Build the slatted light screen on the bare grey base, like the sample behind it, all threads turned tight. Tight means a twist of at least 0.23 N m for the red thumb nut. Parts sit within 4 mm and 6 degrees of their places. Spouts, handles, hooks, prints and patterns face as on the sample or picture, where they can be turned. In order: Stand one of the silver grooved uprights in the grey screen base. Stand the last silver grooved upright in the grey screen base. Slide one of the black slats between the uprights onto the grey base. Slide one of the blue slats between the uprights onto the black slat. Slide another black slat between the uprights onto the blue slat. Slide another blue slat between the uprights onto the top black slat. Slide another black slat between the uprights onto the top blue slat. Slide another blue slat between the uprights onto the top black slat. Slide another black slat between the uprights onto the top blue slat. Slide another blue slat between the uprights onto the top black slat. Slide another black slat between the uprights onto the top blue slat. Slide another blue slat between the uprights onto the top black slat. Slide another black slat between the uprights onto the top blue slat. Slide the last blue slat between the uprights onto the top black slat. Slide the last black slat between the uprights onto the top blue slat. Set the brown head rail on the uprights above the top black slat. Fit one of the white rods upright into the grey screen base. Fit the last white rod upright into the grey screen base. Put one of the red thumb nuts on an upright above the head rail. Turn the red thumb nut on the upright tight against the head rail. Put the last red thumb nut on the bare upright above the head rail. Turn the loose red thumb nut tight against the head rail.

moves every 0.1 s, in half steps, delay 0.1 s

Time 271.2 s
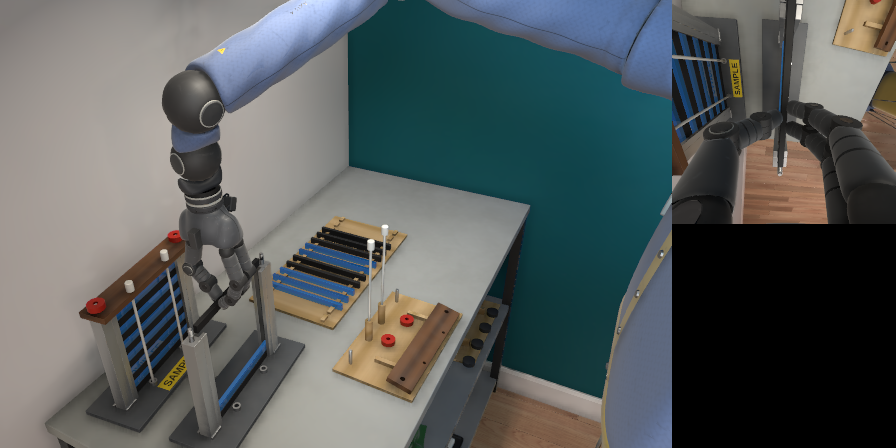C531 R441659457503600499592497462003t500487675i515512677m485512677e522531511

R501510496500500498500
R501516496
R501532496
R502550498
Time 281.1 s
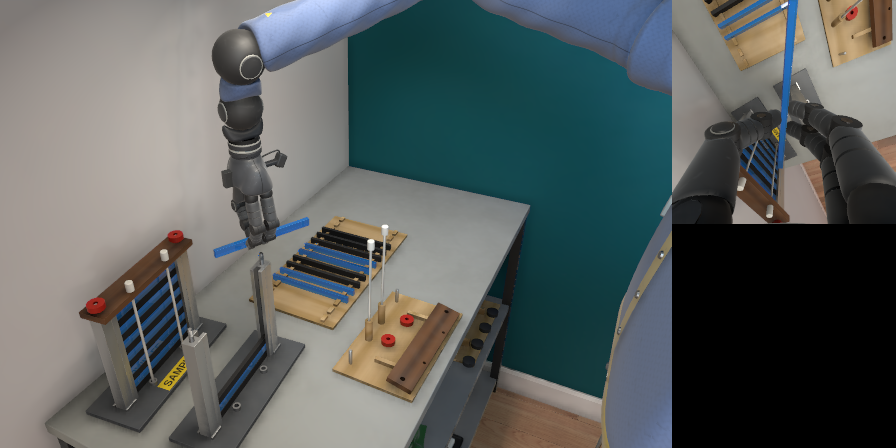C531 R450652494499600501561501421003t500487676i515512677m485512677e545533533

R471474381500454498500e437478439
R475484383498456498500e440492440
R475486391498460498500e441492438
R481498414498470498500
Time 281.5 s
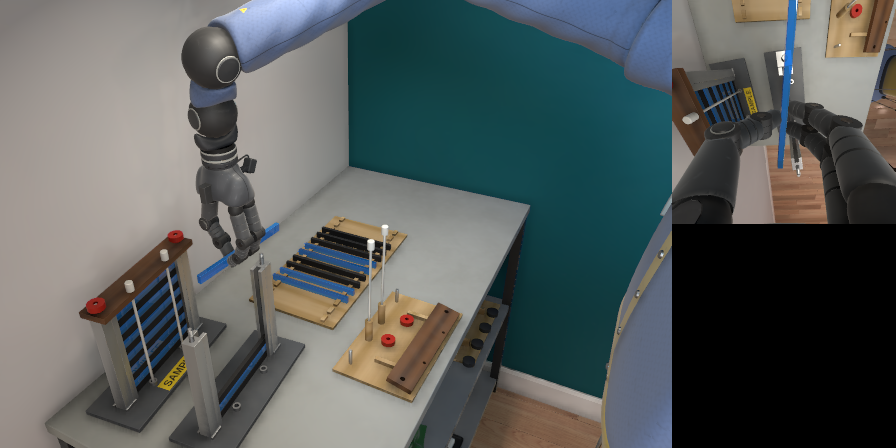C531 R444647469501600500585500447003t500487676i515512677m485512677e532527521

R487512441497482496500
R495532473498492498500
R500546490
R502548500500500500500
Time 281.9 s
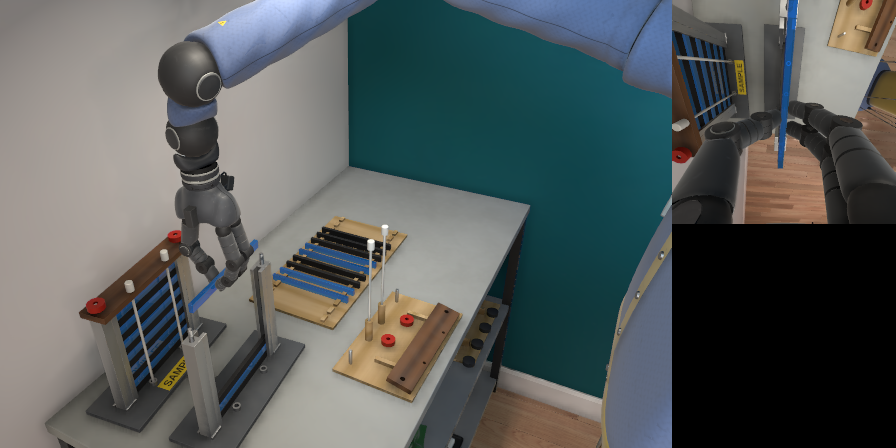C531 R440650456503600499592497461003t500487676i515512677m485512677e524528512

R502538500
R501522496
R501506496
hold
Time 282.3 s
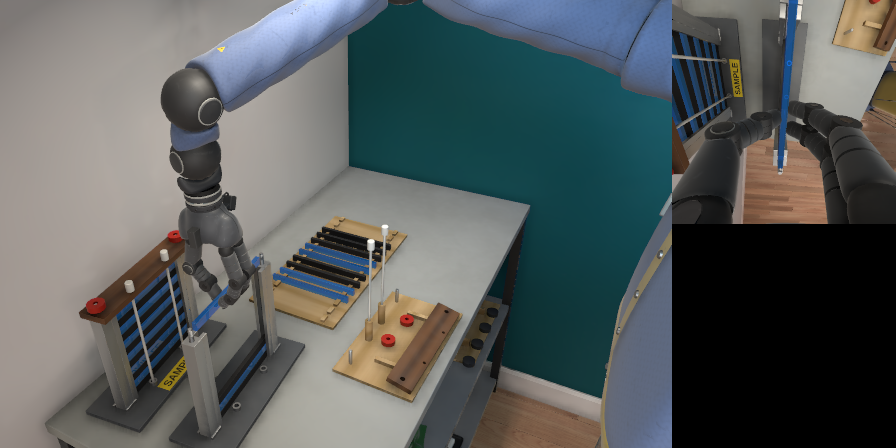C531 R440659456503600499592497461003t500487676i515512677m485512677e523534512

hold
hold
hold
R502500498502500502500
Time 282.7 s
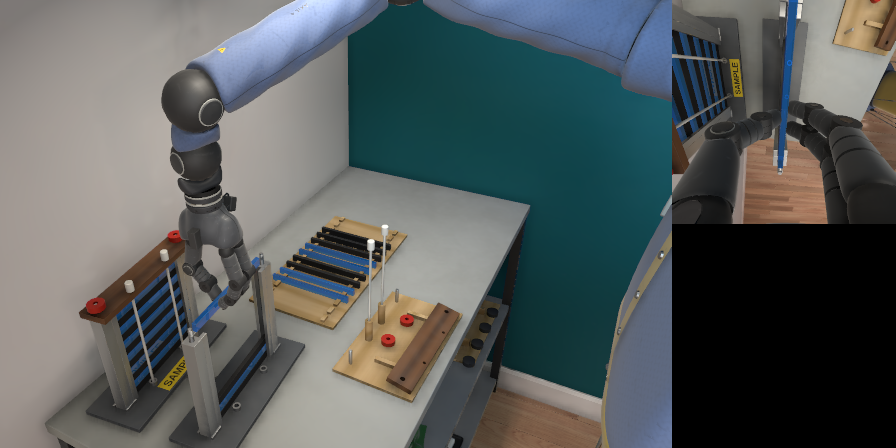C531 R440658456503600499592497461003t500487676i515512677m485512677e523534512

R502502498
R502504498503500504500
R502506498t500516493i500487494
R502508498502500502500
